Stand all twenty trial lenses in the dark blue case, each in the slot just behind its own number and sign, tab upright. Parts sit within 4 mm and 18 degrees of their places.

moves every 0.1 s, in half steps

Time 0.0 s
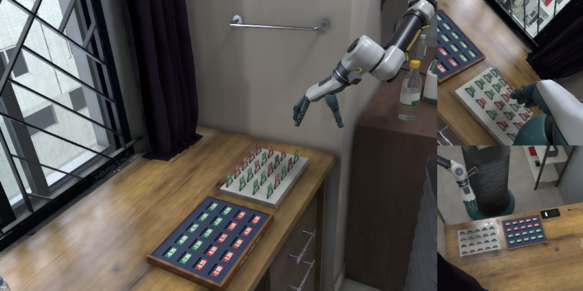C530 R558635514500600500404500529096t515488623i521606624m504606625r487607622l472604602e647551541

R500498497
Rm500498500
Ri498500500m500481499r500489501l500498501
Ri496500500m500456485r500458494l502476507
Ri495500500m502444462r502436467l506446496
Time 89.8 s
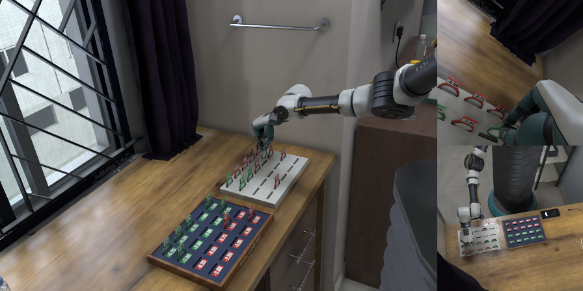C530 R521670552495600504422493562000t515538625i517552626m506544568r490540560l479540555e592601476

R477440455
R458460427r500501499l500500499
R446476405
R437488392
R437494392
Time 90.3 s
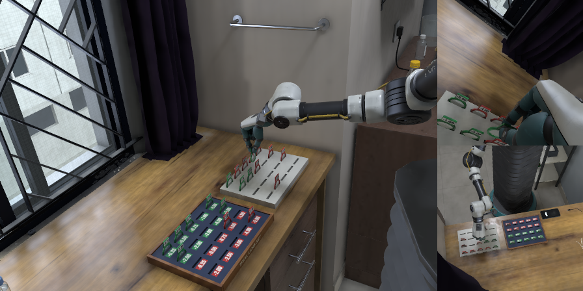C530 R510663532495600504422493562000t515538625i517552626m506544567r490542559l478540554e600604474

R435498390
R437498392
R437498392
R438496393
R435498390
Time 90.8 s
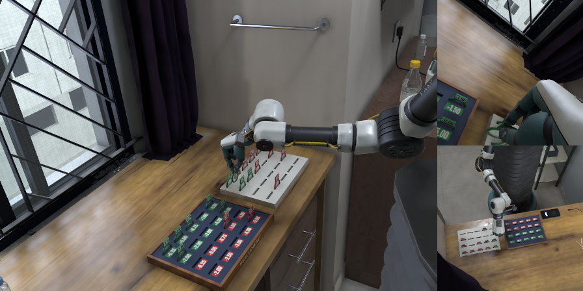C530 R494663507495600504422493562000t515538625i517552626m506544567r490542559l478540554e591616459

R437496392
R435496393
R438496393500498500500
R438498393
R437498392
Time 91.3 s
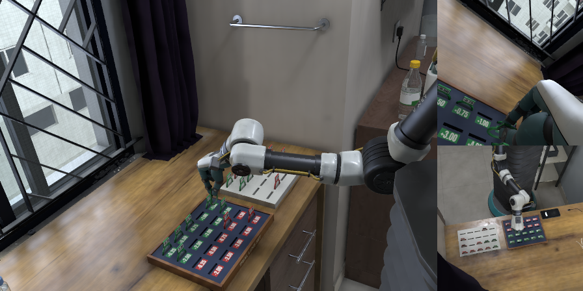C530 R479663481495600504421493561000t515538625i517552626m506544567r490542559l478540554e577623438

R438502393
R440508395
R452526414
R464540435
R481548465
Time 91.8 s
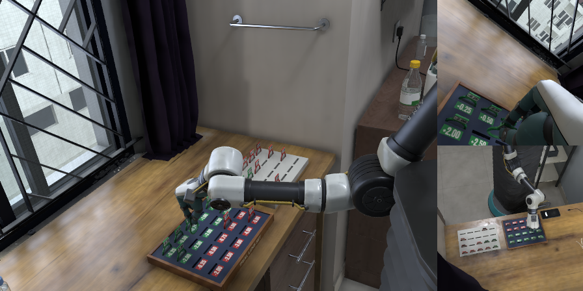C530 R466670460495600504421494561000t515538625i517552626m506544567r490542559l478540554e565622420

R492542483
R499526493
hold
hold
hold
hold
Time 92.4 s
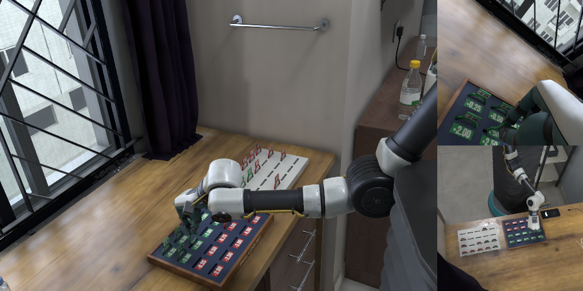C530 R466674459495600504421493561000t515538625i517552626m506544567r490542559l478540554e564621418

hold
R501498501
R503498503
hold
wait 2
R500496497
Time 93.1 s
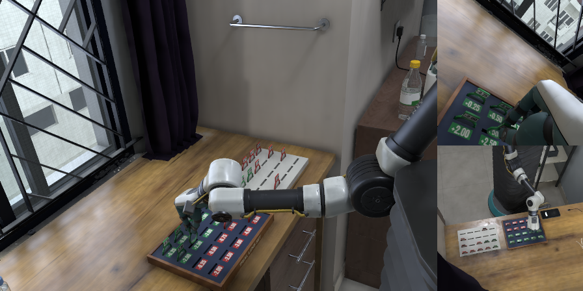C530 R466675460495600504421493561000t515538625i517552626m506544567r490542559l478540554e564621419

R497496500
R497498500
R499500501
R501504499
R499504499
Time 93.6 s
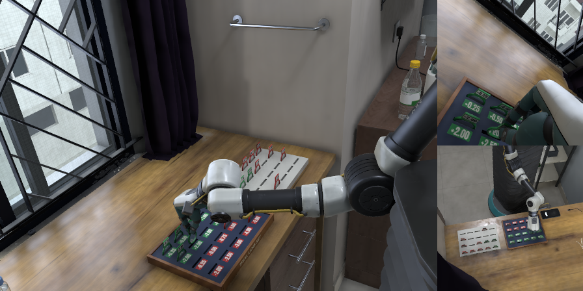C530 R465676460495600504421494561000t515538625i517552626m506544567r490542559l478540554e563621419

R499506499
R497506500
R501512499
R503514497501500501500
R504516496
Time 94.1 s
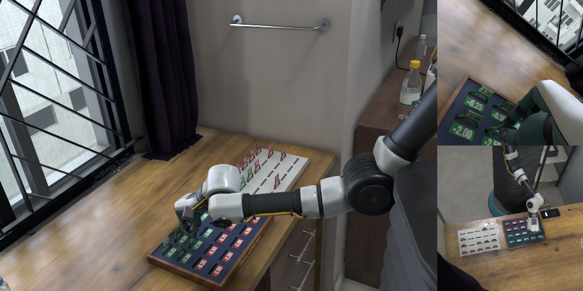C530 R465679460494600504421493561000t515538625i517552626m506544567r490542559l478540554e563620419

R503514497500500503500
R501508499
R501502499501500501500
hold
hold
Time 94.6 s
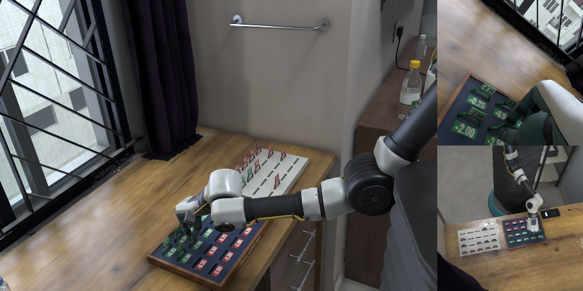C530 R465681460493600505421492561000t515538625i517552626m506544567r490542559l478540554e563621419

hold
Rt501504499i500497499
Rt500499500i500501500
Rt500498500i500502500
Rt500496500i500505500
Rt500491499i498514500m500500502r500500502l500500501
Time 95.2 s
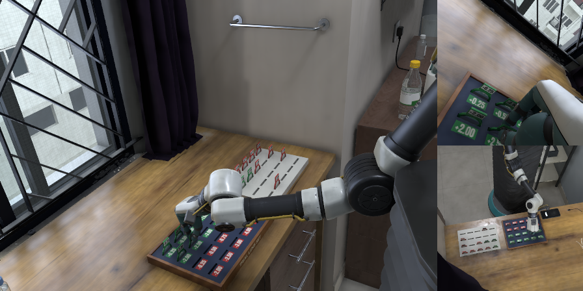C530 R465681460493600504421492561000t515535625i517552626m506544567r490542559l478540554e563621419

Rt500488499i497521500m500500505r500498503l501499503
Rt500493499m500500506r500498503l501498503
Rt500498500i499505499m500500502r500498503l501498503
Ri500497499m500500502r500500502l500500502
Rm500500502r500500502l500500502
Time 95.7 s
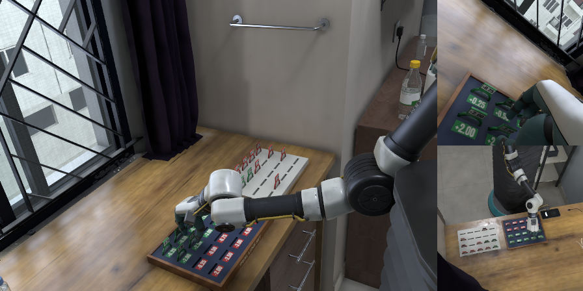C530 R465681460493600504421492561014t515527624i515568625m507543572r490540564l479538558e563621419

R501482499t500501500r500500502
R501456499i500499500r500500502l500500501
R510442510l500501501
R522444532r500501501
R541462561
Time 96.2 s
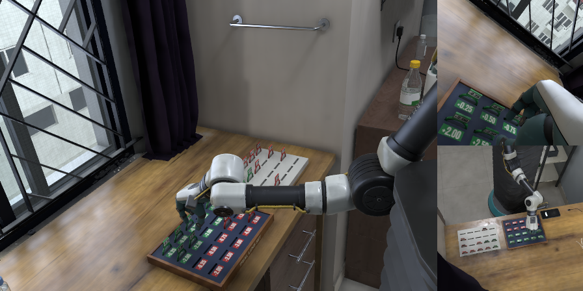C530 R467672464493600505421492561013t515527624i515566625m507543574r490540566l479539559e565622421

R554474587
R565488598
R566492603
R565496601499502499500
R565498601
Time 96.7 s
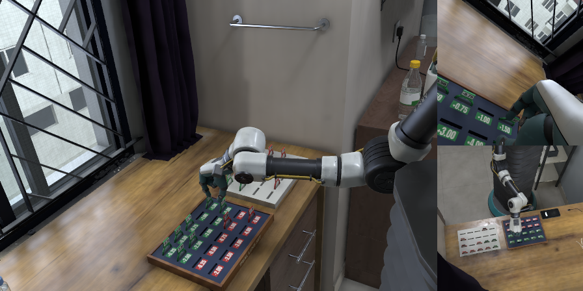C530 R482670488494600504422493562013t515527624i515566625m507543574r490540566l479539559e578623438

R563498600
R565498604
R563496602
R566498603
R565500601
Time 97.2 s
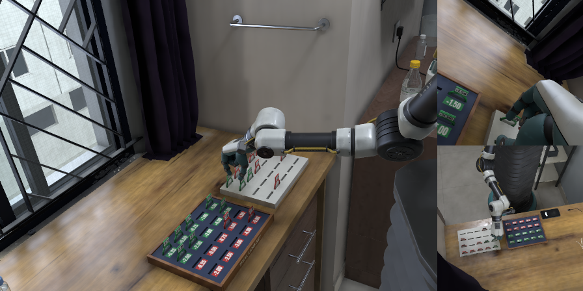C530 R498670514494600504422493562013t515527624i515566625m507543574r490540566l479539559e590617457

R565504601501500499500
R555510588
R540520564
R522522532
R510512510
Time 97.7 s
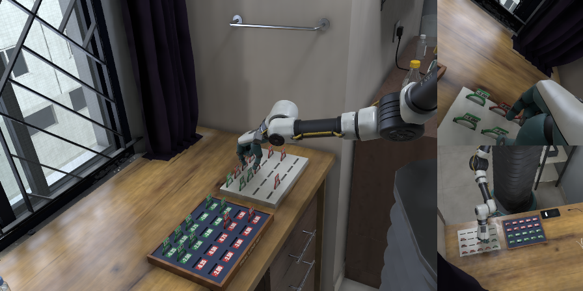C530 R508675530494600504422493562013t515527624i515566625m507543574r490540566l479539559e594610467

hold
R500496497
hold
R499500499t500504500i500496500
R499520499
R499538499t500504500i500496500
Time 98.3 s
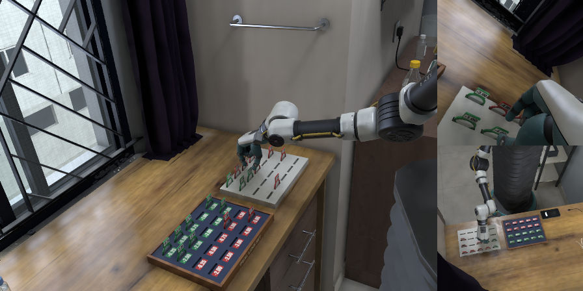C530 R508676531494600504422493562009t515530624i515564625m507543574r490540566l479539559e593611466

R500534497t500504500i501496500
R500512497500500500500i501496500
R500500497t500504500i501496500
Rt500504500i500496500
R500496497t500504500i500496500
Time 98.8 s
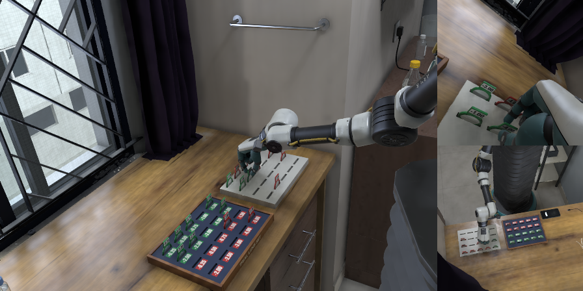C530 R508681530494600504422493562001t515535624i516558625m507544574r490540566l479539559e589612464

Rt500504500i500496500
Rt500504500i501496500
Rt500504500i501496500
Rt499500500i500498500
R501494499t500504498i500495498m500500499r500500498l500500499
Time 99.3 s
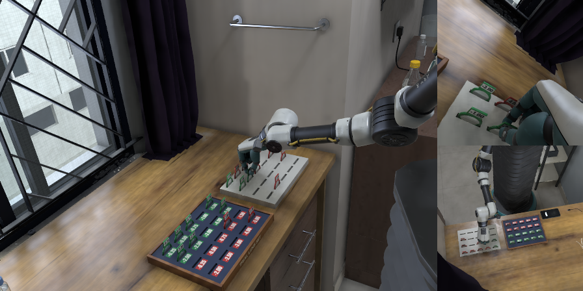C530 R508681530494600504422493562000t515539625i517555626m506544574r490540566l479539559e589612465

R502484496t500505498m500500497r500500497l500500497
R500468497t501507498i501494498
R500446494m500500497r500500497
R499430493m500500497r500500497l501501498
R489428477m500500497l501501498
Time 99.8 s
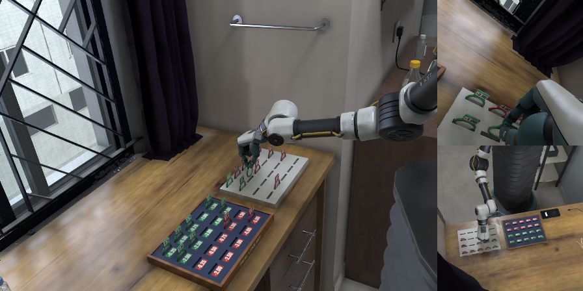C530 R508672530494600504422493562000t515540624i516554626m507544570r490540562l479540556e595610467

R477440458m500500497r500501498l500501498
R461460432
R449476414
R442488401m500500499r499501498l500500499
R441494399
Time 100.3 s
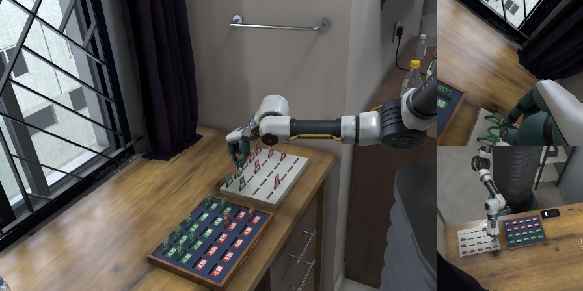C530 R498664514494600504422493562000t515540624i516554626m507544567r490541560l478541554e593614462

R442496401
R444498402
R442500401
R446508405
R454524419
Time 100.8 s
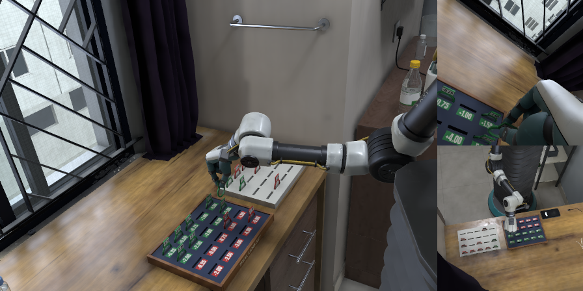C530 R484664490494600504422493562000t515540624i516554626m507544567r490542559l478541554e581622443

R467542438
R480548461
R491544481
R499526493
hold
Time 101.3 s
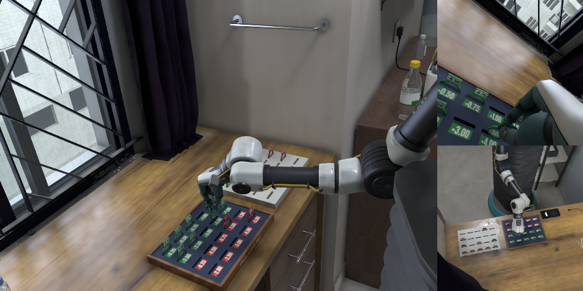C530 R479675482495600504422494562000t515540624i516554626m507544567r490542559l478541554e575623434

R501496499
hold
hold
R500500500
R497502503
R497504503
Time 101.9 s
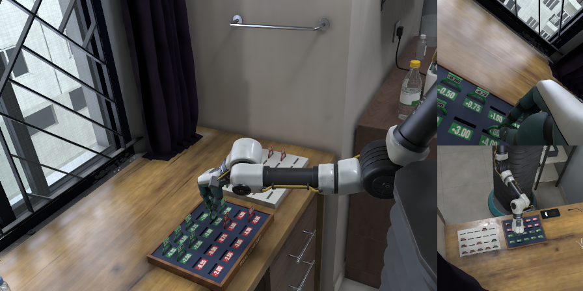C530 R479675482495600504422493562000t515540624i516554626m507544567r490542559l478541554e575623435

R497504503
R497506500
R497506500
R500510497501500501500
R504516496503500503500
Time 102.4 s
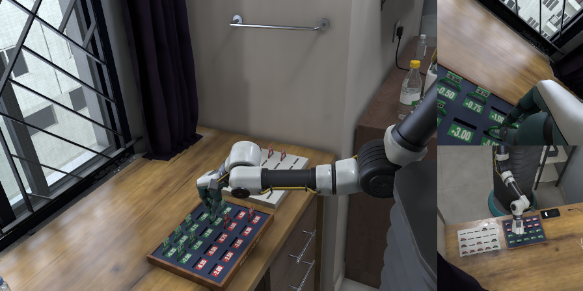C530 R478678483494600504422493562000t515540624i516554626m507544567r490542559l478541554e574623435

R506518495
R504514496501500504500
R501508499
hold
hold
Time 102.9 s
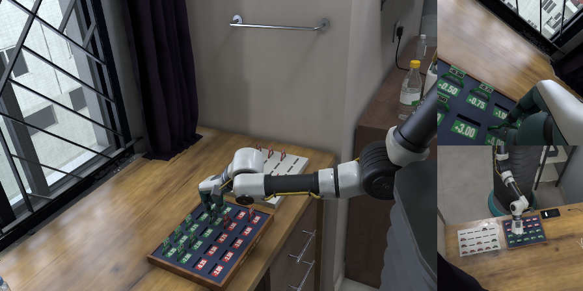C530 R479681482492600505422491562000t515539624i517554626m507544567r490542559l478541554e575623434

hold
Rt501503499i501497499
Rt499500500i500499500
Rt500498500i500502500
Rt500496500i499504500
Rt500489500i499511499m500500502r500500502l500500501
R500496497t500489500i499512500m500499503r500498503l500500503
Rt500493500i499508500m500498504r500498504
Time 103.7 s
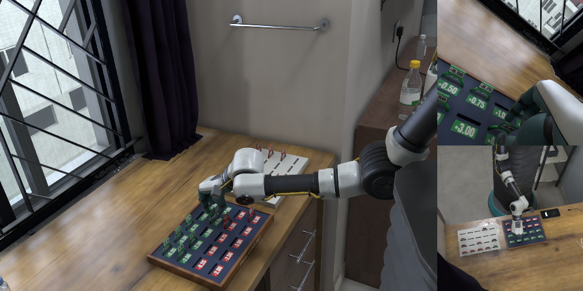C530 R479681482492600505422491562010t515529624i516565625m507543569r490541561l478540555e575623434

Rm500499504r500498503
Rm500500502r500499503l500500502
Rm500500502
R501482499m500501502r500500502
R501456499l501500501
R509440513r500501501
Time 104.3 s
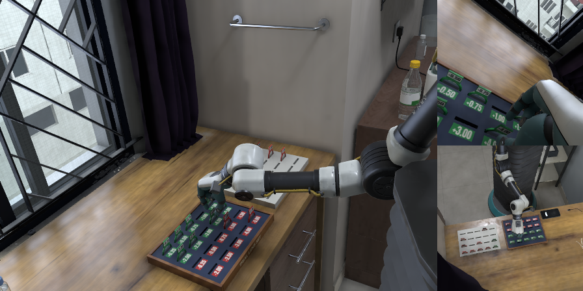C530 R479676482492600505422490562012t515528624i515566625m507543573r490539565l478540558e575623434

R523444533m499501501r500501501l501499501
R538462558500500497500
R550476577
R557488589l500499501
R559496592499500499500
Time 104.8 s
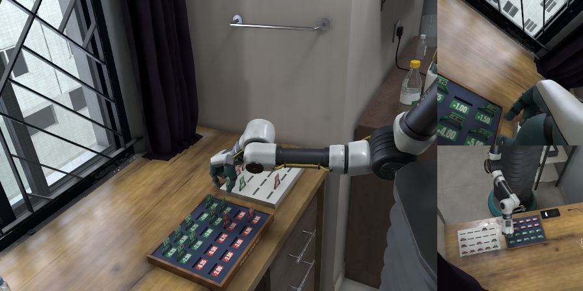C530 R489670499493600505422491562012t515528624i515566625m506544574r490540566l479539559e584621447

R558500591
R558504591
R551512578
R538522561
R523522533
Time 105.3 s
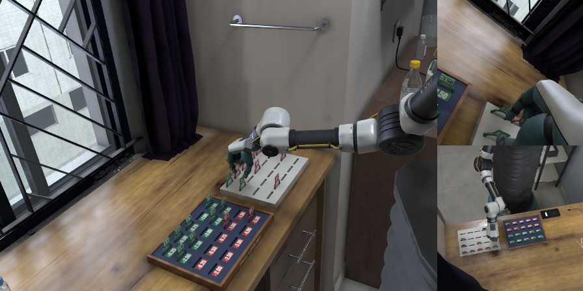C530 R501674518493600504422492562012t515528624i515566625m506544574r490540566l478539560e592615460

R509512513
hold
hold
hold
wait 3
R499496496
